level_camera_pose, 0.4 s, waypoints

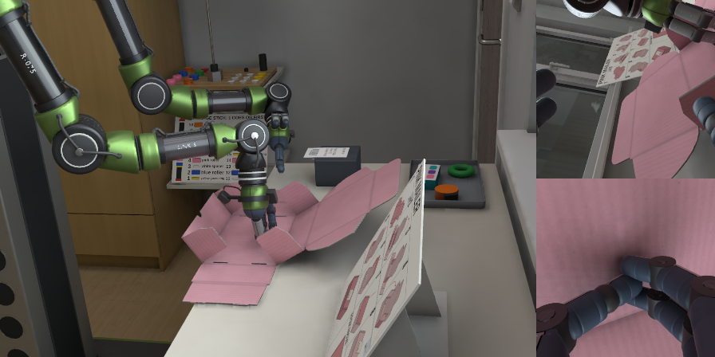R -54 654 1337, 14 93 33, 19 -35 92, 0, tips 0 3 140, 12 5 144, -12 4 145. L -9 513 1536, 4 -7 -100, -7 99 -7, 101, tips 0 60 146, 12 -57 147, -12 -59 147. Base. Camera 1390, -3 36 93, 100 8 0
R487664584514593533519465592000t500500500i500500500m500500500 L498628634504493400493599493101t500500500i500500500m500500500 B500500500

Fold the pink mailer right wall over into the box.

R486666584513594532519466592001t500501501i500496500m500496499 L497627634519491402473595486068t500482500i500519500m500517500
